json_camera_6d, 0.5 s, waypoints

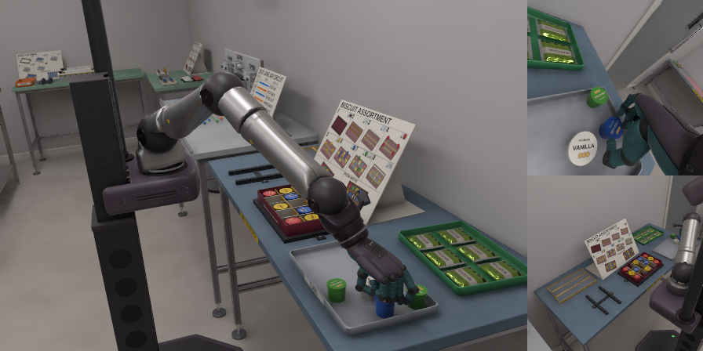R 238 247 969, 7 94 34, 80 15 -58, 29, tips 16 17 107, 16 78 108, 6 44 74, -10 40 66, -21 39 60. Base. Camera 1460, -7 -94 -34
{"arm": {"position": [0.238, 0.247, 0.969], "rotation": [0.598, -0.313, 0.738, 0.798, 0.148, -0.584], "gripper": 0.029, "thumb": [0.016, 0.017, 0.107], "index": [0.016, 0.078, 0.108], "middle": [0.006, 0.044, 0.074], "ring": [-0.010, 0.040, 0.066], "little": [-0.021, 0.039, 0.060]}, "base": [0.000, 0.000, 0.000]}

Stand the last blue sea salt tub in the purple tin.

{"arm": {"position": [0.238, 0.248, 0.970], "rotation": [0.598, -0.313, 0.738, 0.798, 0.147, -0.584], "gripper": 0.021, "thumb": [0.017, 0.022, 0.107], "index": [0.017, 0.070, 0.108], "middle": [0.006, 0.044, 0.074], "ring": [-0.010, 0.041, 0.065], "little": [-0.021, 0.039, 0.059]}, "base": [0.000, 0.000, 0.000]}
